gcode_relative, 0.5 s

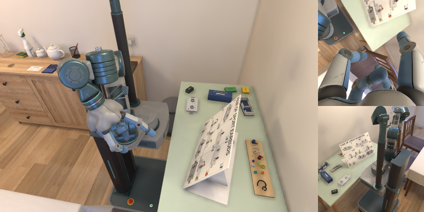R 110 -348 373, 37 -4 -93, 23 -96 13, 34, tips 0 -27 157, 93 0 158, 0 26 157, 24 0 99. Base. Camera 318 -704 864, -18 73 -66, 98 19 -5

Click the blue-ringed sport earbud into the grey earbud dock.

G91 G1 X13.7 Y-2.3 Z-5.8 A0.5 B2.0 C-0.9 S33.9
M100 (base) -0.1 0.0 -0.1
